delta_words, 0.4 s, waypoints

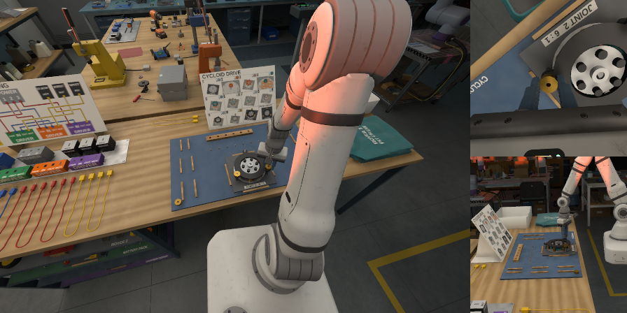R 148 629 439, 0 100 0, -96 0 28, 26. Base. Head -6 52. Camera 708, 0 79 62, 100 0 0

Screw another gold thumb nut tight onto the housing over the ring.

R down 5 cw 46 close 26 B500500500
